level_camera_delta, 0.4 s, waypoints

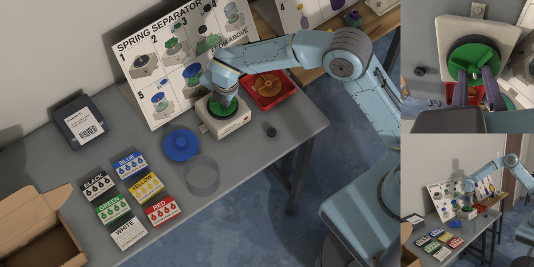R 6 1645 938, -1 100 -1, -81 -1 59, 21. Camera 2521, -4 89 45, 100 4 0

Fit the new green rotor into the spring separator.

R500503500500501499479
